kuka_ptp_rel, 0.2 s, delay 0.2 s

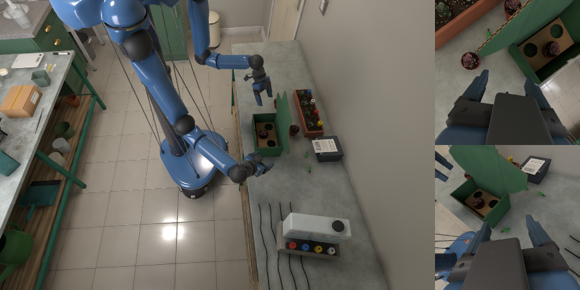R joints 15 23 67 55 -89 -89, 609 -172 160, 24 78 -57, 96 -29 0, 78. L joints 2 -9 117 8 -85 -17, 463 196 140, 40 -13 -91, -28 -96 2, 80. Torso joints 801. Base. Camera 700 -716 1161, -28 44 -85, 88 48 -4

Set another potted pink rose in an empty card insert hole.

R: PTP_REL {A1 0.01, A2 -0.04, A3 0.09, A4 0.00, A5 -0.03, A6 0.02}
L: PTP_REL {A1 5.68, A2 3.15, A3 -4.57, A4 5.07, A5 -2.48, A6 -12.18}
